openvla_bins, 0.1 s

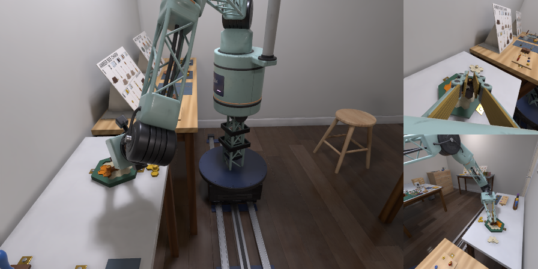R -276 50 781, -50 9 86, 81 -30 50, 16. Base. Camera 1316, -1 -86 -51

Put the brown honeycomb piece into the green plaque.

129 130 130 128 131 130 0 128 128 128
